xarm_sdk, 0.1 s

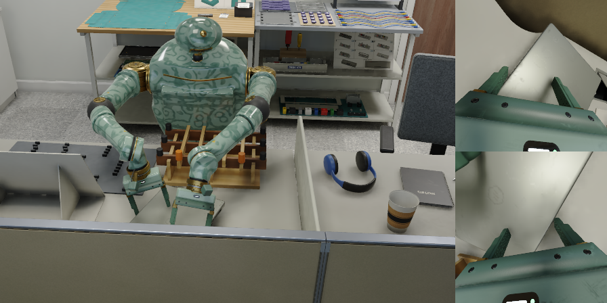R 705 -89 58, 4 23 -97, 24 -95 -21, 89. L 815 39 59, 56 -15 -82, 8 -97 23, 89. Base. Camera 1905 208 1007, -85 -5 -52, -6 100 1
right.set_servo_cartesian([705.5, -88.9, 58.3, -167.8, -5.1, 13.3])
right.set_gripper_position(686)
left.set_servo_cartesian([815.4, 39.1, 59.2, 164.0, -31.8, 13.3])
left.set_gripper_position(690)
base.move(0.0, 0.0, 0.0)

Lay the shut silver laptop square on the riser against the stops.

right.set_servo_cartesian([706.4, -76.1, 89.0, -166.0, -7.2, 16.0])
right.set_gripper_position(654)
left.set_servo_cartesian([808.8, 22.5, 86.4, 161.7, -30.6, 14.8])
left.set_gripper_position(660)
base.move(-0.1, -0.1, 0.0)
